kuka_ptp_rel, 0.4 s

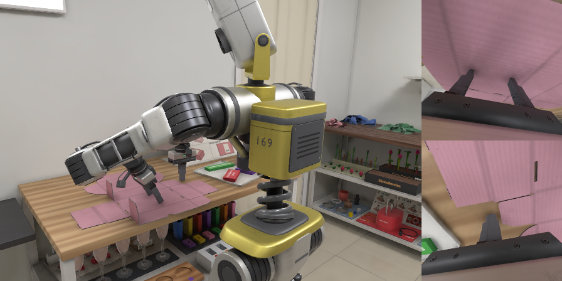R joints 88 16 -124 60 108 -60 44, 545 -143 17, 0 0 -100, 9 100 0, 0. L joints 57 31 -76 85 83 -65 -49, 454 55 18, -4 -45 -89, 100 -10 0, 75. Torso joints 430. Base. Camera -508 647 505, 72 -65 -24, -67 -74 1

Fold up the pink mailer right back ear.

R: PTP_REL {A1 -0.92, A2 -0.92, A3 0.21, A4 -1.49, A5 -0.02, A6 0.06, A7 -0.31}
L: GRIP(75.5)
